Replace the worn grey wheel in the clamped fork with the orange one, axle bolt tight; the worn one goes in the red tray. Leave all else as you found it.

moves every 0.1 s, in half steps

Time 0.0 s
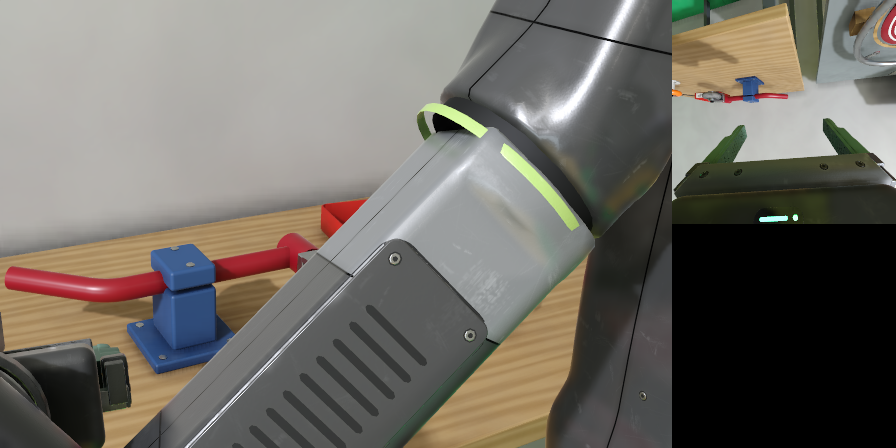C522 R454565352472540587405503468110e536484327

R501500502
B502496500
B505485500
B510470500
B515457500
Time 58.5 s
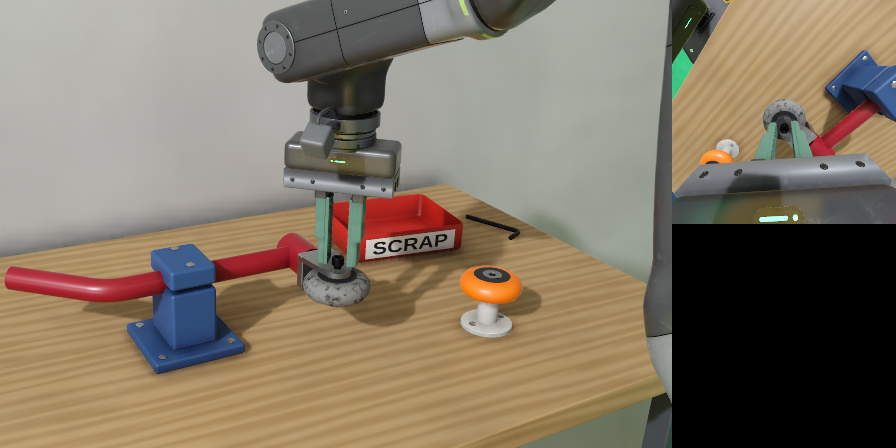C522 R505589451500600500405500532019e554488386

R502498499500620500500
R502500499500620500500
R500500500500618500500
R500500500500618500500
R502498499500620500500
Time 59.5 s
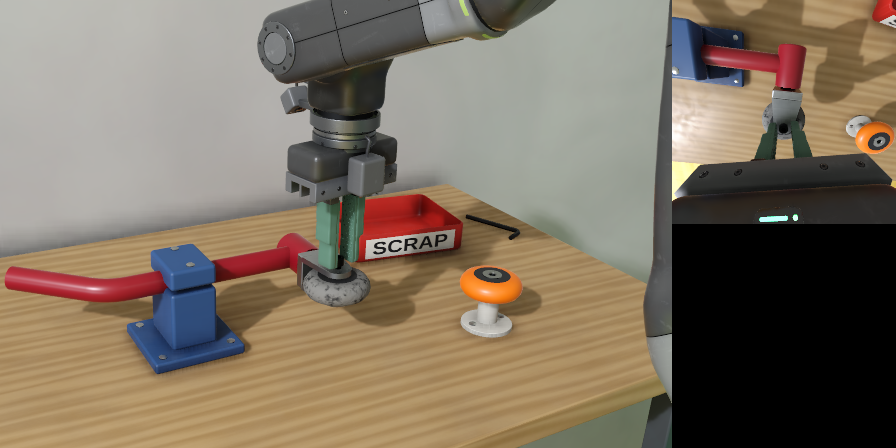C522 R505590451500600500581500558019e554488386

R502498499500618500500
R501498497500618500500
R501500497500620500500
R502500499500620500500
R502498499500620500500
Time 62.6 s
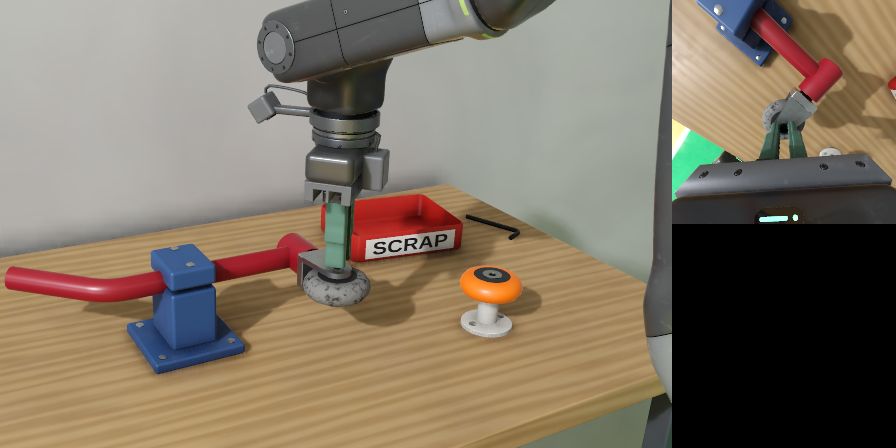C522 R505589451500600500515500599011e554488386

R502496499500382500500
R502496499500382500500
R502498499500380500500
R502498499500380500500
R502498499500380500500
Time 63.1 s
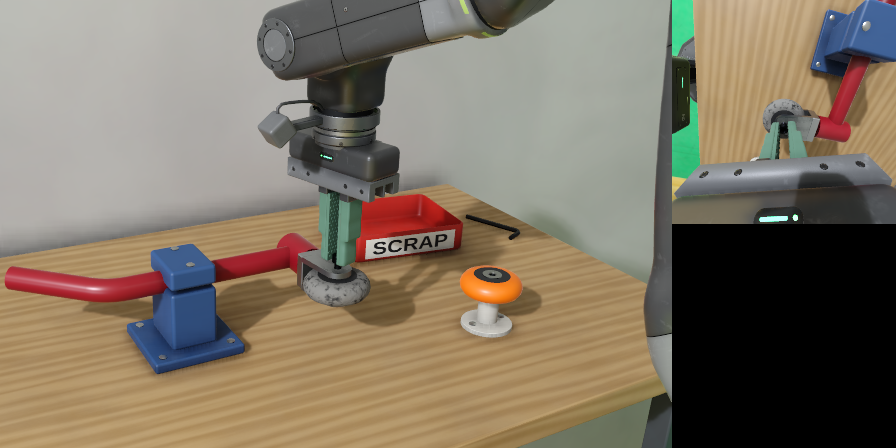C522 R505589451500600500419500559011e555488386

R502500499500380500500
R502500499500380500500
R502498499500388500500
R502498499500430500500
R502498499501474502500
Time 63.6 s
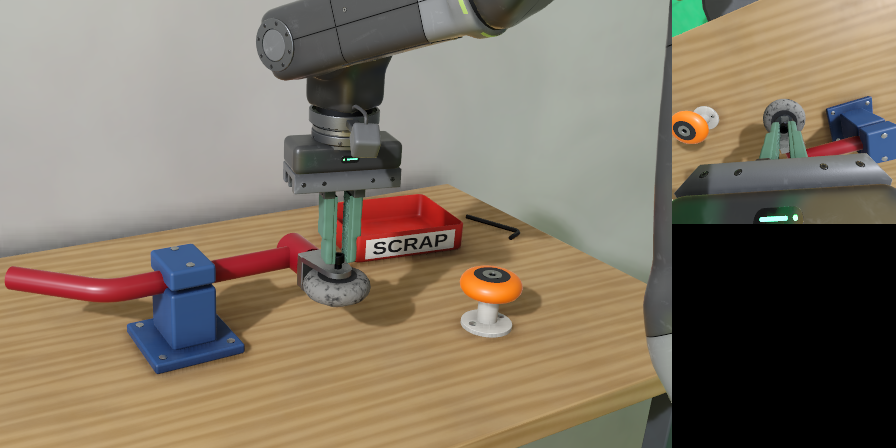C522 R505589451500600500404500471011e554488386

hold
R502498499500500500500
hold
hold
R502496499
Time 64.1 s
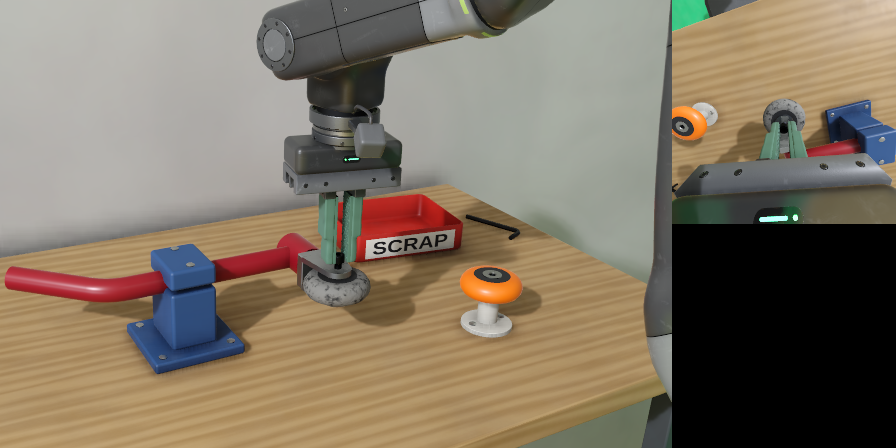C522 R505589451500600500406500466011e555488386

R502492499
R502480499
R502470499
R502458499
R502452499
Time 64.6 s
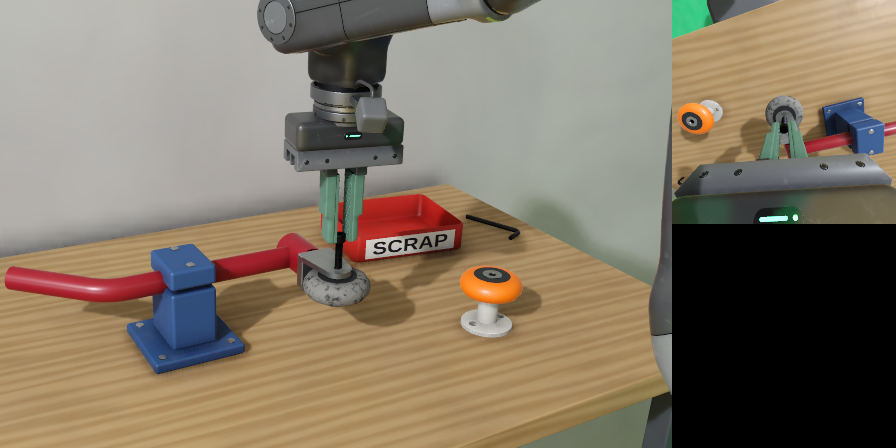C522 R505582451500600500406500466011e556487384

R504454503
R508464507
R516484521500502500500
R523506533
R529530548500502500500
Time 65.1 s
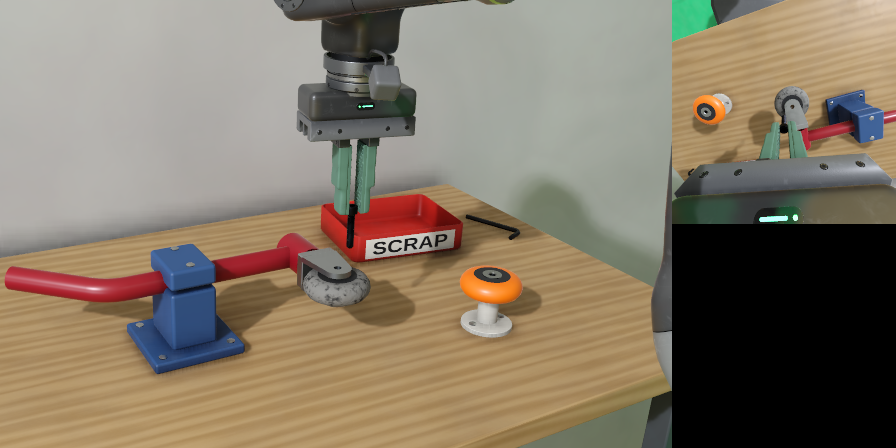C522 R508577456500600500406500467011e558487384

R533548555500502500500
R535564554500504500500
R533572548
R527574540
R520570528
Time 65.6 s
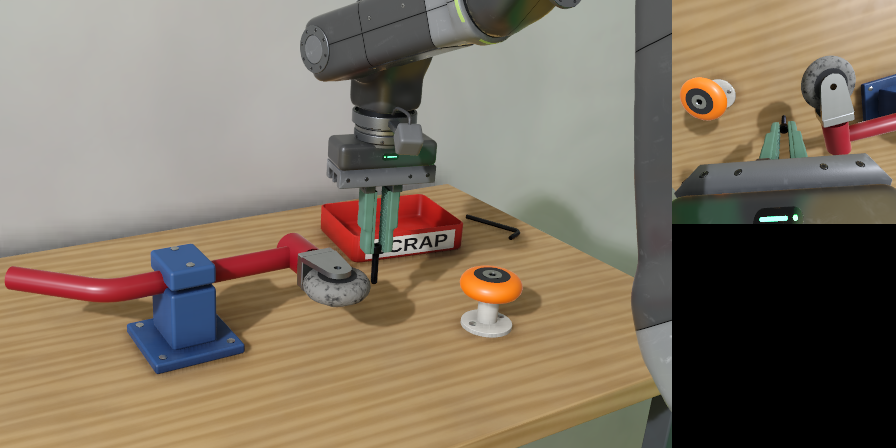C522 R516596469500600499405500469011e553491396

R512556514502502499500
R506540506
R503522501
R502510499
hold
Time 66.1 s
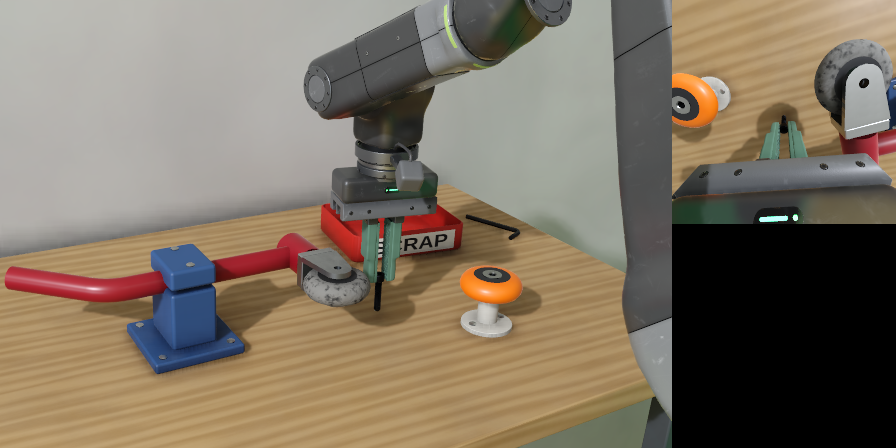C522 R517604471500600500405500470011e550493401

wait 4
R502500499
R502502499
R501504497
R501506497
R501508497
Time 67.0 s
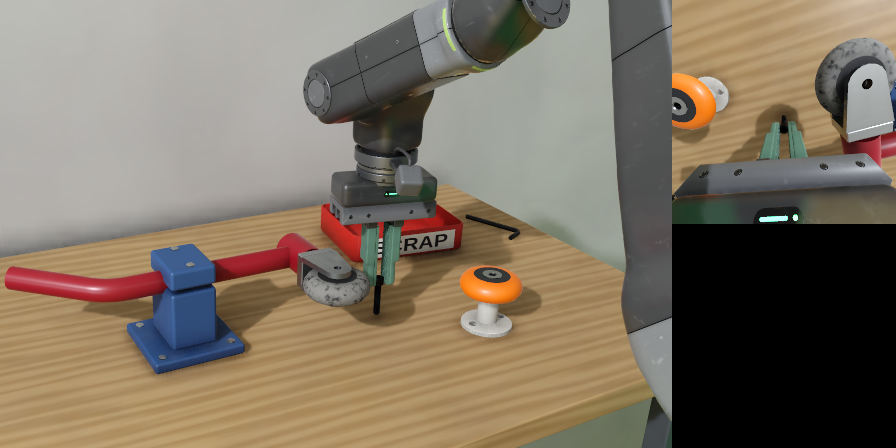C522 R517605471500600500405500470011e550494402

R502506499
hold
R502500499
R501500497501498502500
hold
R501500497500500500500
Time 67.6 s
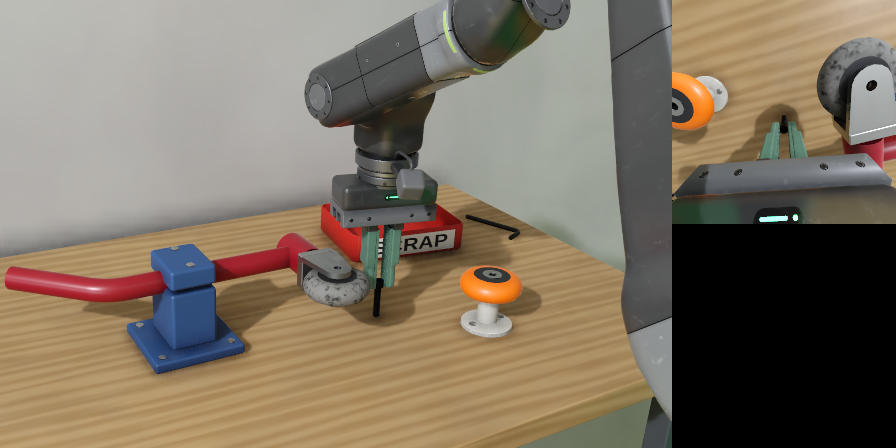C522 R517606471500600500405500469011e550494402

hold
R502500499
hold
R502500499500500500519
hold
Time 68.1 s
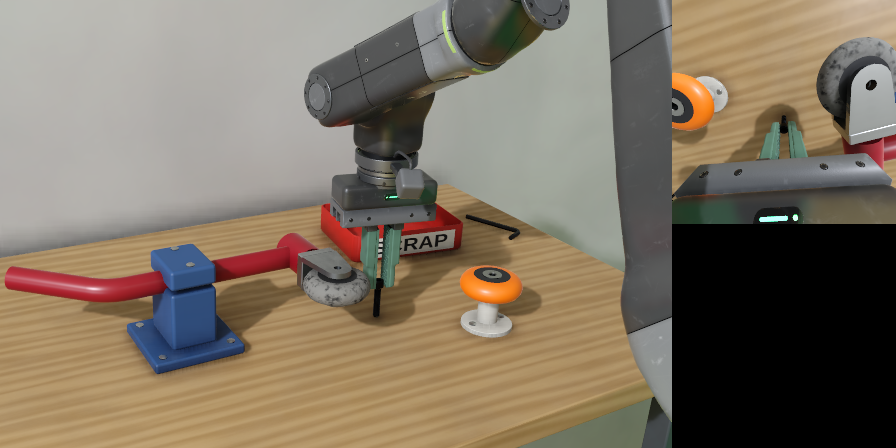C522 R517606471500600500405500469011e550494402

hold
hold
hold
hold
hold
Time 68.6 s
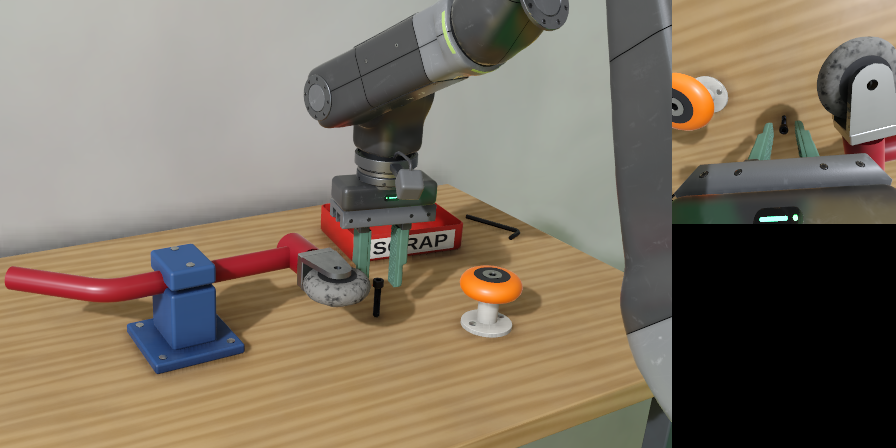C522 R517606471500600500405500469030e549494402

hold
R501492497
R501480497
R500458496500502500500
R501438493501508502500
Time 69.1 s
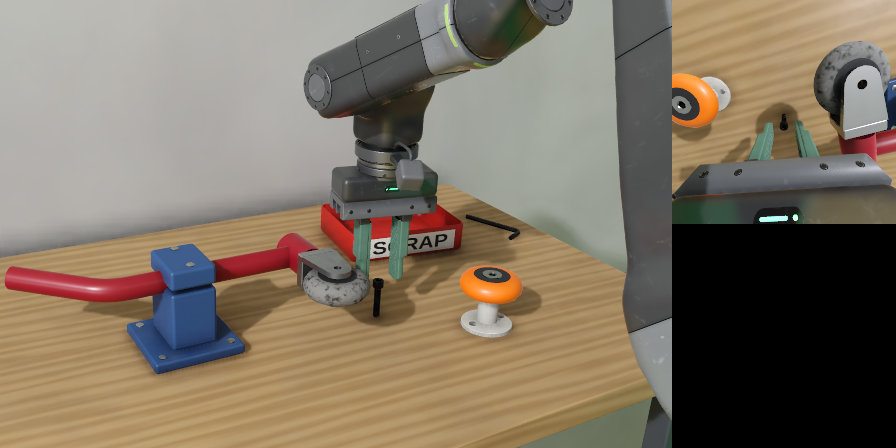C522 R517602471500600500405500470030e551493400

R498420488504526503500
R496412481505546504511
R494420476507568508500
R492436473509584511523
R490456469508592514500
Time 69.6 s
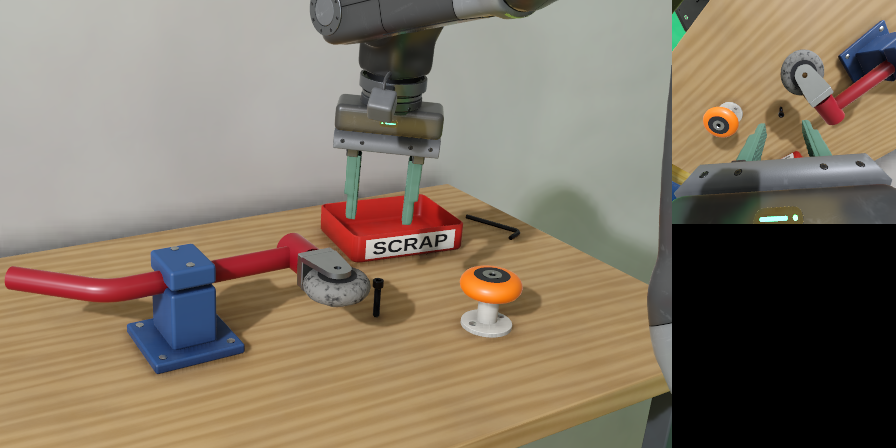C522 R515582466496600506402495517053e559487387

R490470469506594515512
R491484471505596518500
R489492472504596520512
R488498470504594523500
R489504472502594524513
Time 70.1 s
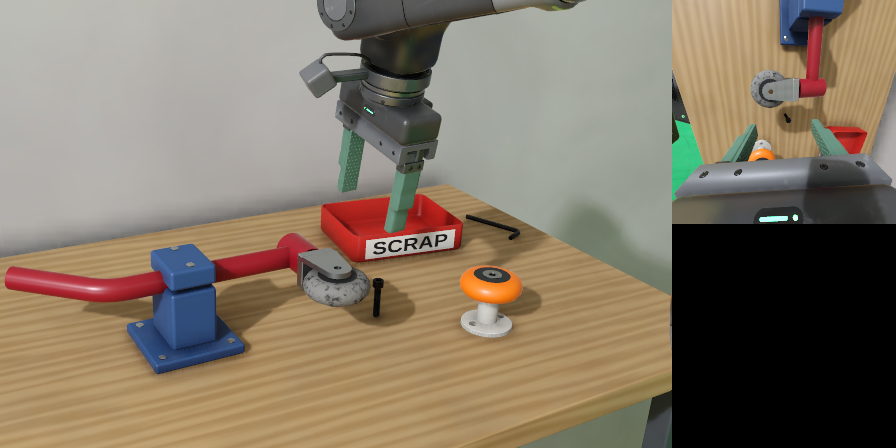C522 R512577458489598518452479585077e566484377

R489510472499594528500
R490514474498592529506
R490516474497592531500
R488520475496592534500
R489524476494590535500
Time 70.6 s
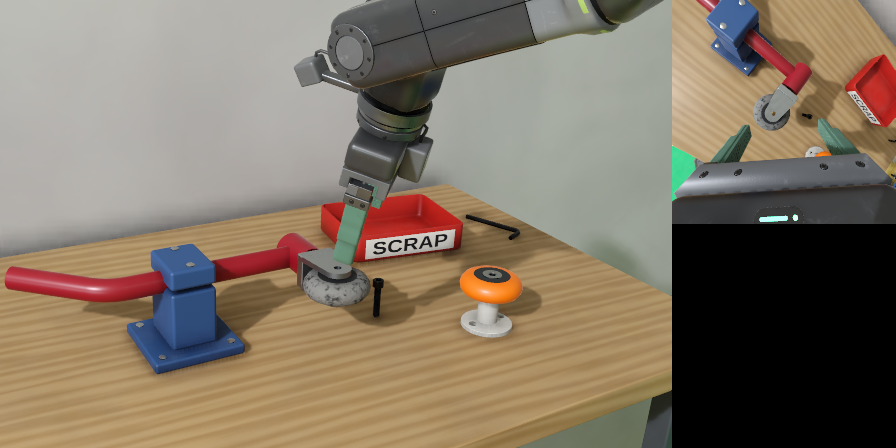C522 R509582451483594528538480590096e571483371

R489528481494586535500
R489530485495574532500
R492528490497558527500
R495520496496536518500
R497510499498516508500
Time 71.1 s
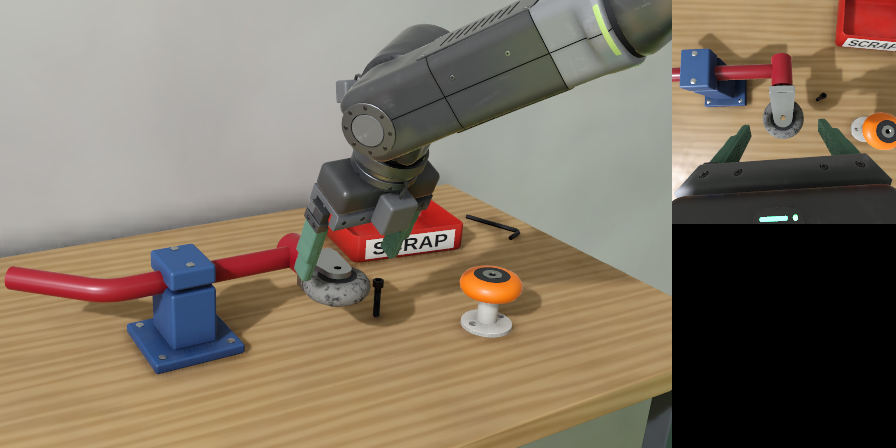C522 R507589448478591536585499553096e570483370

R500504500499506503500
hold
hold
R500498500
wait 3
R499506503
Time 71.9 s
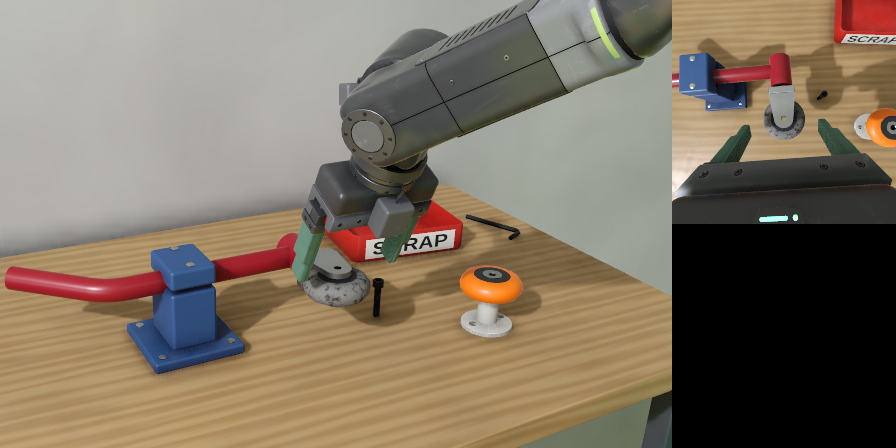C522 R506589448478590537586500551096e570483371

R498514505
R496524509
R493530513
R492530514
R492526511
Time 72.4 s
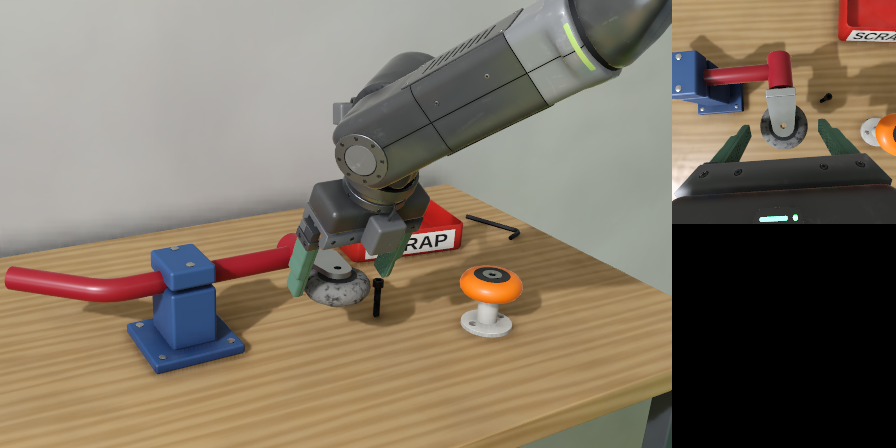C522 R505595450478591537586500550096e564484375

R497518506
R499510503
R501504502500500500500
R500500500
hold
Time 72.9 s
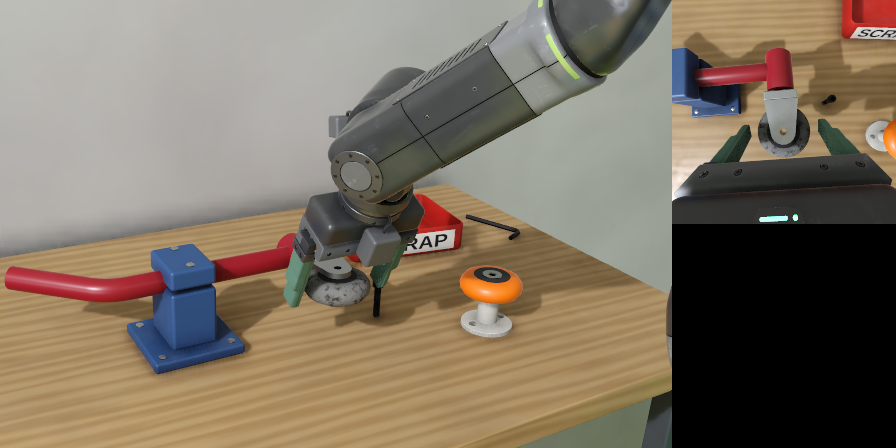C522 R504598452479591537586500550096e562485377

hold
R502498499500500500460
R502498499500500500460
R500500500500500500460
R500500500
hold
R502498499500500500460
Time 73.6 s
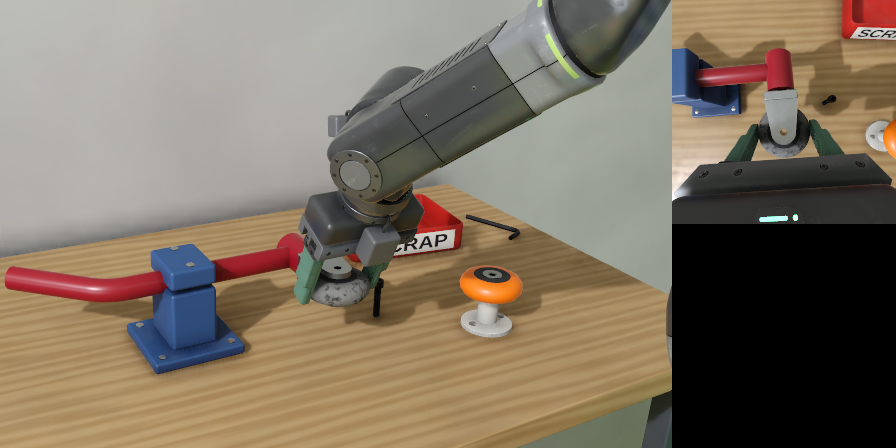C522 R504598452479591536586500550071e562485377

R502498499500500500490
R502498499500500500490
R500500500500500500490
hold
hold
R502498499
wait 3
R504498495
R508498489
R514498476
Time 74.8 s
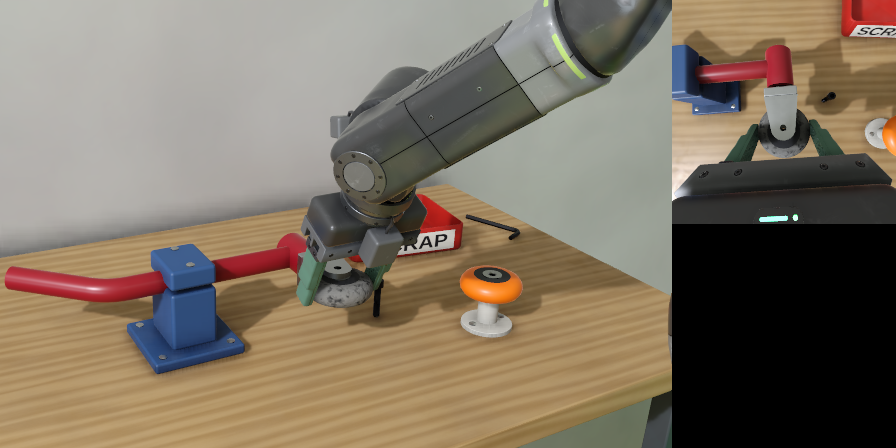C522 R505598450479591536586500550071e562485376

R520498466
R528498455
R530498451
R527490458
R523480471
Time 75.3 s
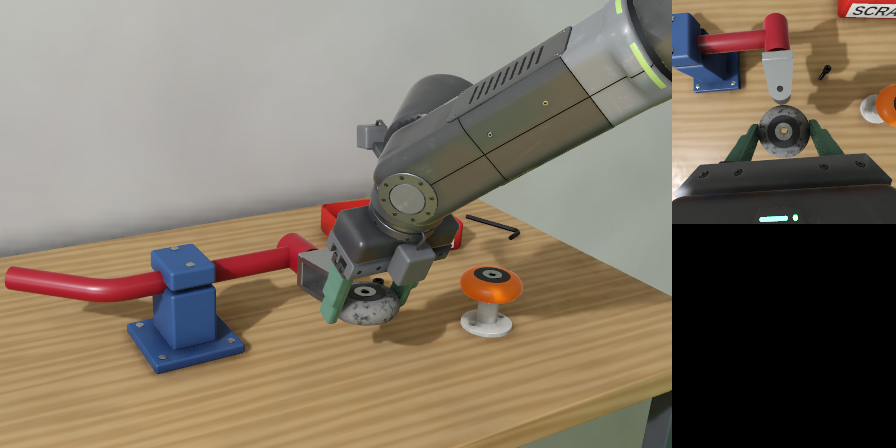C522 R512596439479591537586500550071e571483369

R518462495
R512448518
R511440549500502500500
R513442573500504500500
R515450592500506500500
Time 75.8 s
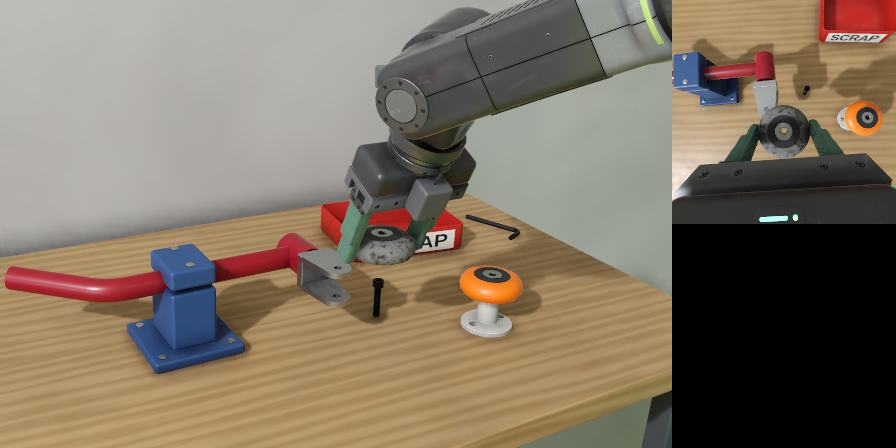C522 R515583450479591536587501549071e577483366

R515460606
R515472613502506499500
R514480616502506499500
R514490616502506499500
R515496618500506500500
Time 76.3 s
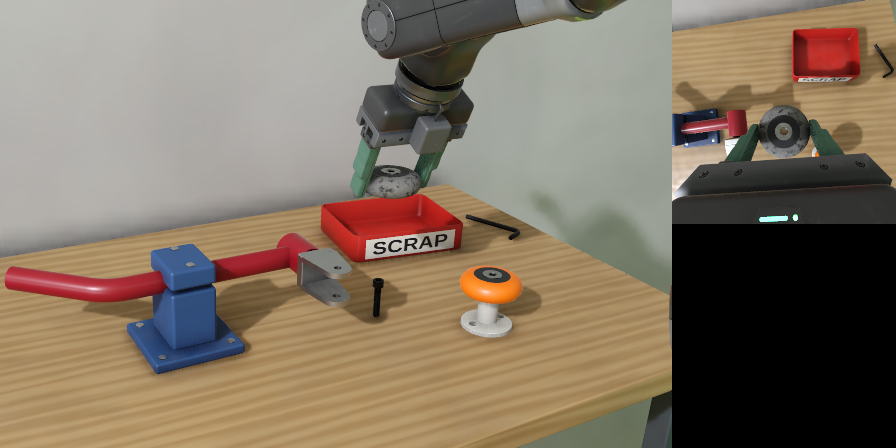C522 R519577480481591537589500545071e567485380

R514504616
R514510616502504499500
R513518614502506499500
R513526610503506501500
R513538605503506501500
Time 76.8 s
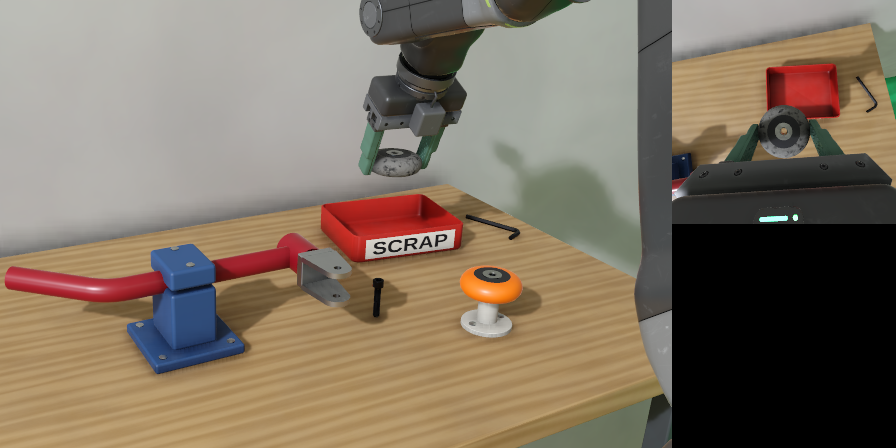C522 R522582511483591538591500541071e557493404

R512546599
R508558585500504500500
R506566568
R505566545
R502556524
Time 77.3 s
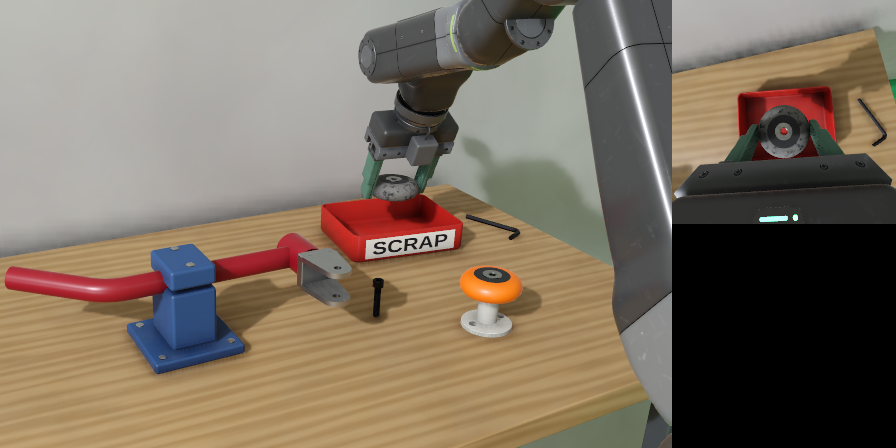C522 R524599530484591538592500539071e552505425

R502536508
R501518502
hold
R499502498
hold
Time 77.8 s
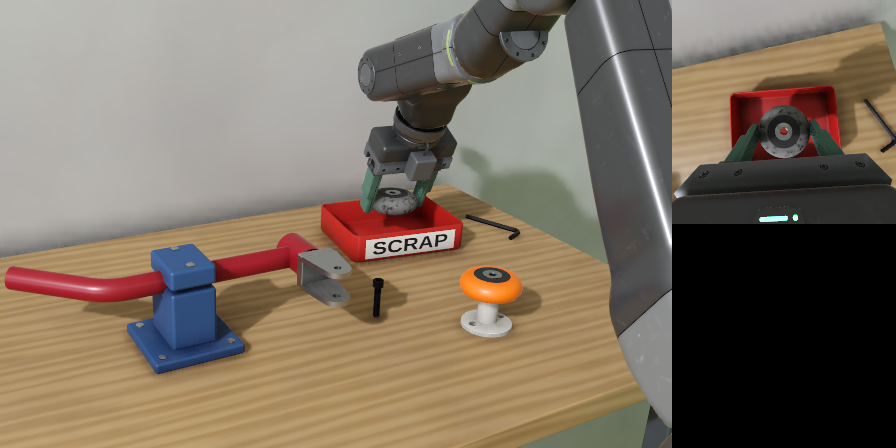C522 R524603531484591538592500539071e551508427

hold
R501496497
hold
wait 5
R499504498
R499514498
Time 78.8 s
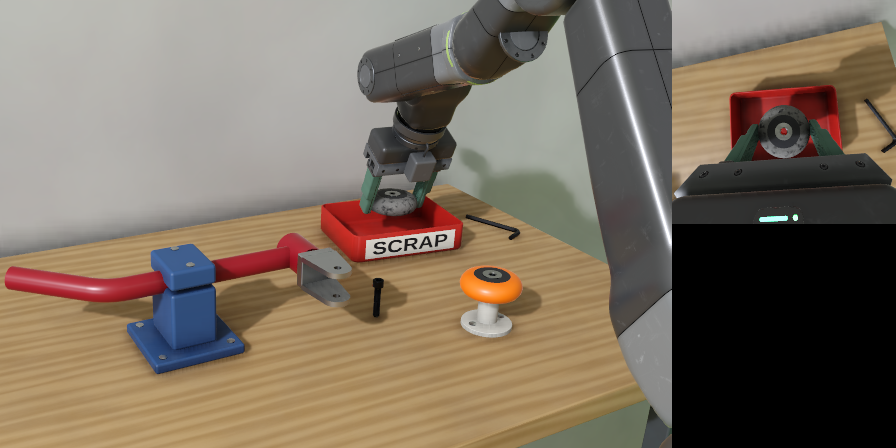C522 R524604531484591538592500539071e551508427

R501526497
R501534497
R501534497
R501530497
R501520497
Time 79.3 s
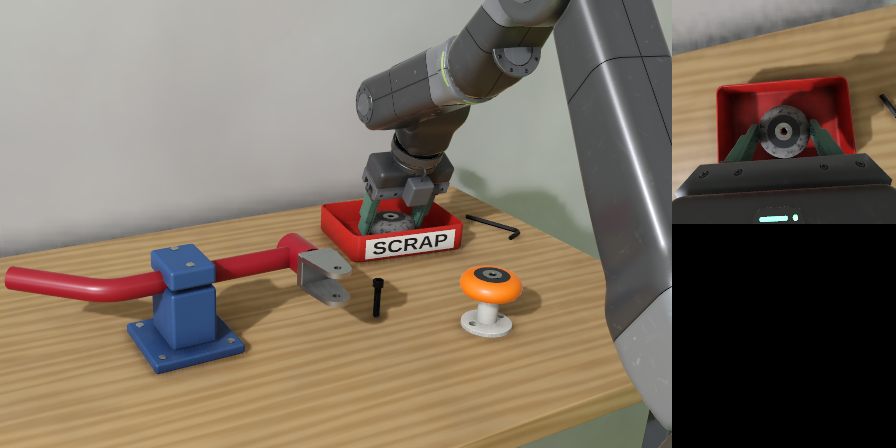C522 R524613531484591538592500539071e550510430

R501510497
hold
hold
hold
R500498500502502499517
hold
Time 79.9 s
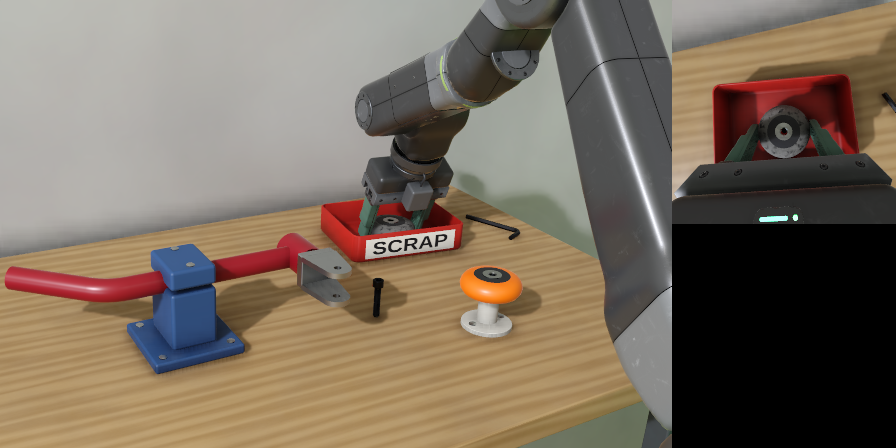C522 R524614531484591539593500538071e550511431

hold
hold
R501498497
hold
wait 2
R501490497
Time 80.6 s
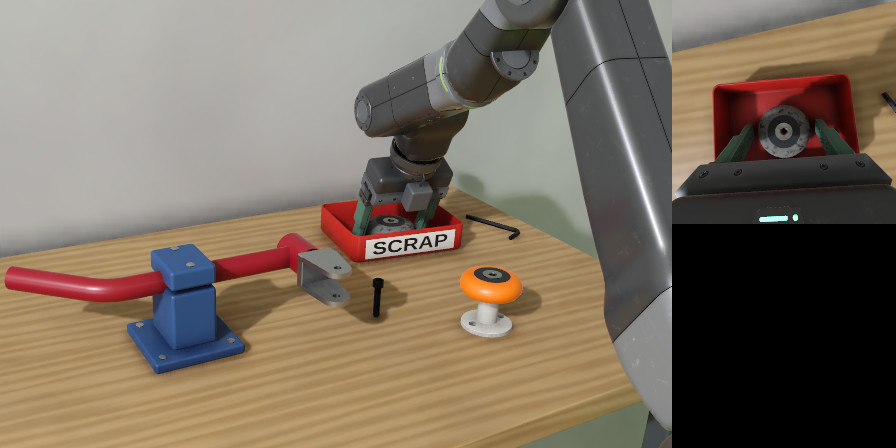C522 R524613531484591539593499538088e549511431

R502480492
R509466479501498502500
R516454463501498502503
R526446440500498500500
R533448420499496498505
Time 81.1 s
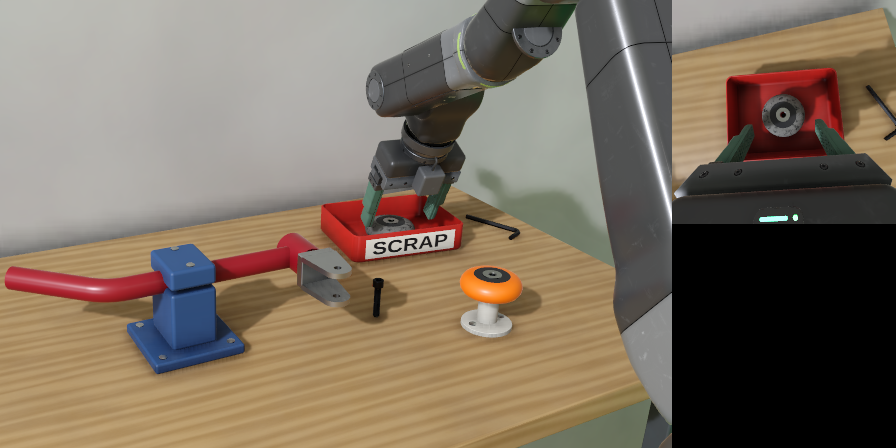C522 R527604523483590539592500539088e553503422

R539454402500494500500
R544464393500494500504
R546472390498494501500
R546478390497492499503
R546484390499492498500
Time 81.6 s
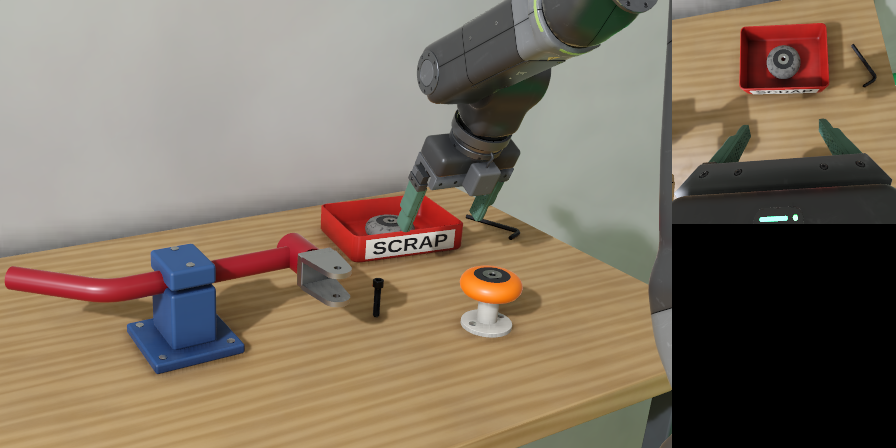C522 R539595496481590538590500544098e564489399

R545490388499492498500
R543494392500494500500
R539498402498494501500
R531506421498494501500
R523508443
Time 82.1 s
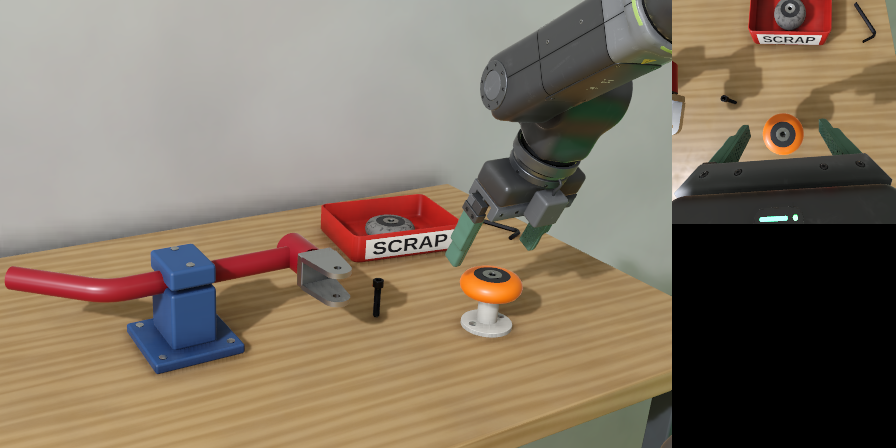C522 R549594469478590537587500550098e574484376

R512508468499498498500
R506506485
hold
hold
hold
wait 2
